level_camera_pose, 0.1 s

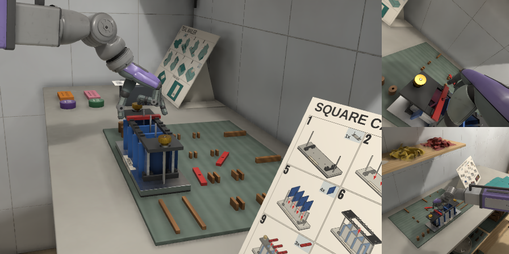R -104 300 998, -2 100 2, 94 1 33, 61, tips 14 -7 122, 15 102 119, 7 36 86, -9 32 76, -18 31 67. Base. Camera 1229, 1 32 95, 100 -4 0
R474575500498600502594501533061t500500500i500500500m500500500r500500500l500500500 B500500500

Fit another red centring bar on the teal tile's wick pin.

R474570500498600502594501533061t501500500r500500501l500500501
